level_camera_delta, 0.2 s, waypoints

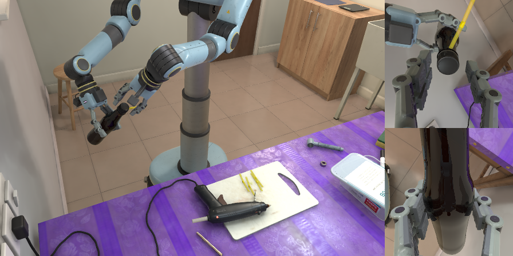R -267 627 786, 41 84 -37, -50 -13 -85, 47. L -193 506 760, -58 78 24, 74 63 -23, 46. Camera 1527, 1 61 79, 100 -2 0

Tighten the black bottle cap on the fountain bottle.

R502500500500501499495 L518481493516480494500
